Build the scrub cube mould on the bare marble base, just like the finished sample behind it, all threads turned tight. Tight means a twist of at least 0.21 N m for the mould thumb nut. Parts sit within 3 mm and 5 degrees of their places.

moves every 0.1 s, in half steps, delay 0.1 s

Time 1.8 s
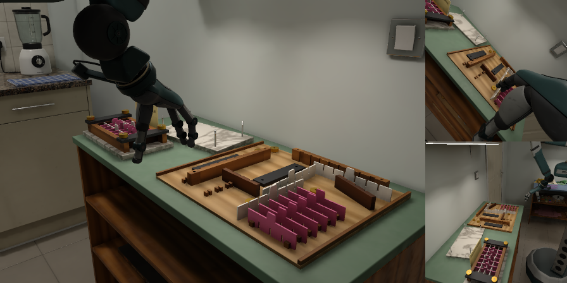C520 R474562409500600500567500575096t515488623i521606624m504606625e486432417

hold
R508504506498500502500
R519510519496502506500
R540516539493504510500
R560518560489508513500
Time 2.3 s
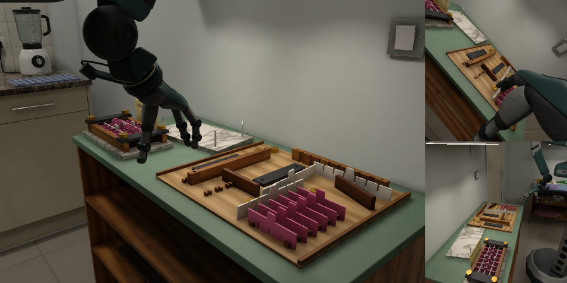C520 R478564413496600497568504574096t515488623i521606624m504606625e486429416

R576508575485510519500
R585490581483510521500
R589466582483510519500
R585448577485510519500
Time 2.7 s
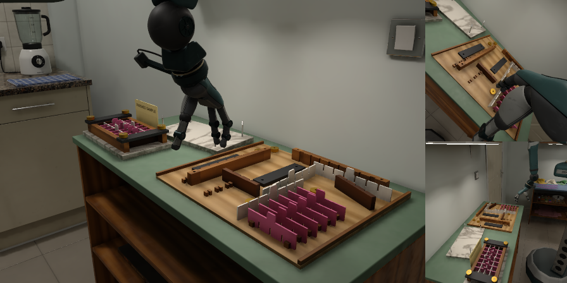C520 R494563429482598487571522567096t515488623i521606624m504606625e484417411

R578430569485510519500
R570418560485510517500
R563406552485508517500
R555400543485508515500
